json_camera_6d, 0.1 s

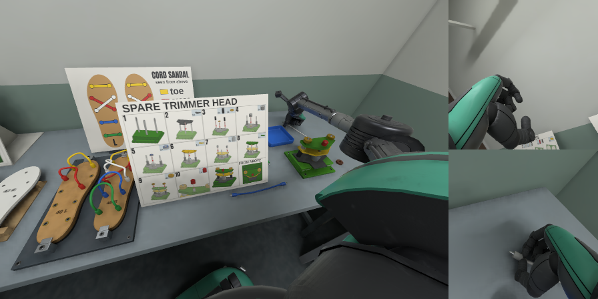R 344 -128 823, -15 64 76, 77 -41 49, 0, tips 18 37 105, 20 53 107, 6 43 71, -10 41 63, -21 40 57. L -406 -225 10, -42 0 91, 28 95 13, 15, tips 17 -25 107, 17 -68 108, 7 -43 75, -10 -40 66, -21 -39 60. Base. Head -30 38. Camera 456, 6 -72 -70
{"right": {"position": [0.344, -0.128, 0.823], "rotation": [-0.623, -0.654, 0.428, 0.768, -0.410, 0.492], "gripper": 0.000, "thumb": [0.018, 0.037, 0.105], "index": [0.020, 0.053, 0.107], "middle": [0.006, 0.043, 0.071], "ring": [-0.010, 0.041, 0.063], "little": [-0.021, 0.040, 0.057]}, "left": {"position": [-0.406, -0.225, 0.010], "rotation": [0.861, -0.314, 0.400, 0.284, 0.949, 0.134], "gripper": 0.015, "thumb": [0.017, -0.025, 0.107], "index": [0.017, -0.068, 0.108], "middle": [0.007, -0.043, 0.075], "ring": [-0.010, -0.040, 0.066], "little": [-0.021, -0.039, 0.060]}, "base": [0.000, 0.000, 0.000], "head": [-0.531, 0.669]}

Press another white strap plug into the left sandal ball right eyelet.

{"right": {"position": [0.344, -0.132, 0.817], "rotation": [-0.623, -0.655, 0.428, 0.768, -0.410, 0.491], "gripper": 0.000, "thumb": [0.018, 0.044, 0.102], "index": [0.021, 0.046, 0.103], "middle": [0.006, 0.043, 0.069], "ring": [-0.010, 0.041, 0.060], "little": [-0.021, 0.040, 0.055]}, "left": {"position": [-0.406, -0.225, 0.010], "rotation": [0.861, -0.314, 0.400, 0.284, 0.949, 0.134], "gripper": 0.015, "thumb": [0.017, -0.025, 0.107], "index": [0.017, -0.068, 0.108], "middle": [0.007, -0.043, 0.075], "ring": [-0.010, -0.040, 0.066], "little": [-0.021, -0.039, 0.060]}, "base": [0.000, 0.000, 0.000], "head": [-0.531, 0.669]}
